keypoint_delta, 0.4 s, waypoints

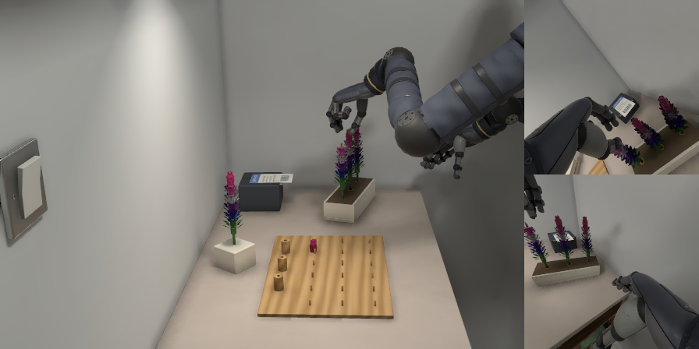R 442 548 1707, -45 86 -23, -49 -3 87, 96, tips 15 -12 123, 21 106 124, 4 106 125, -13 107 122, -28 104 102. L 191 420 1675, -16 98 10, 86 19 -46, 17, tips 15 -31 125, 24 -63 126, 6 -63 126, -10 -40 64, -22 -40 56. Camera 652, -1 30 95, 100 5 0

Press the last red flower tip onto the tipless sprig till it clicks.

R500500499499500500500500501t500500500i500500500 L445536374500499496501502474t500500500i500500500m500501500r500499502l501500502
